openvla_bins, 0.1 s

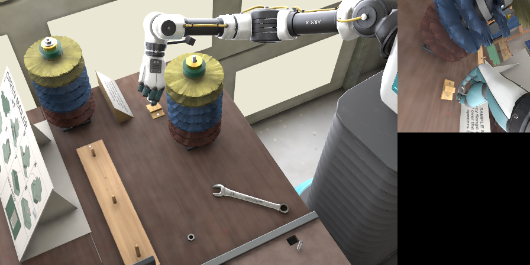R -140 -106 1539, -25 61 75, 12 79 -60, 14, tips 15 26 124, 16 65 125, 6 44 67, -10 41 59, -22 40 54. Base. Camera 1242, 0 -59 -81

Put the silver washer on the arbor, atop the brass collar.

126 120 112 128 131 131 0 128 128 128 128 128 128 128 128 128 128 128 129 128 128 128 128 128 128
